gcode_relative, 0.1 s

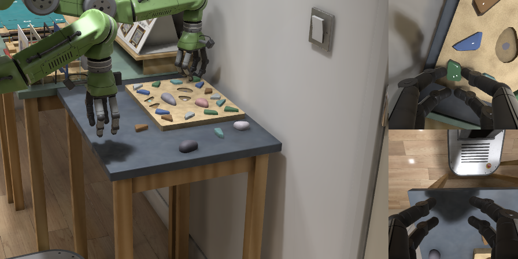R 218 -186 76, 2 0 -100, 0 100 0, 51, tips 18 -34 146, 18 33 146, -18 33 146, -18 -34 146. L 624 192 32, -1 0 -100, -93 -36 1, 20, tips 18 19 146, 18 -17 147, -18 -10 144, -18 9 144. Base. Camera -178 -1640 757, 37 83 -42, 92 -40 2

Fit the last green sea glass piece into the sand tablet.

T1 G91 G1 X0.0 Y0.0 Z0.0 A0.0 B0.0 C0.0 S57.3
T2 G91 G1 X0.1 Y-0.1 Z-0.3 A0.0 B0.0 C0.0 S22.3
T2 M100 (thumb) 0.0 1.0 -0.3
T2 M100 (middle) 0.0 -1.1 0.0
T2 M100 (ring) 0.0 1.0 0.0
